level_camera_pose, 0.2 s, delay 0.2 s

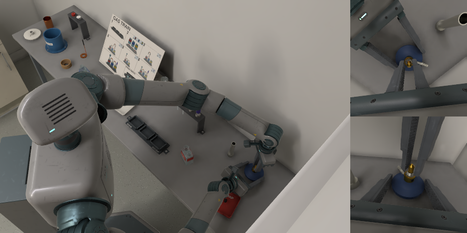R 381 1341 674, 73 43 54, 59 0 -80, 89. L 385 1293 676, 0 100 0, -14 0 99, 21. Base. Camera 2207, 1 81 59, 100 -1 0
R595835419573543554559500420089 L596823419500600500486500599021 B500500500

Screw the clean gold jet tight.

R595835419573542554559500420079 L596823419499600500405499532021
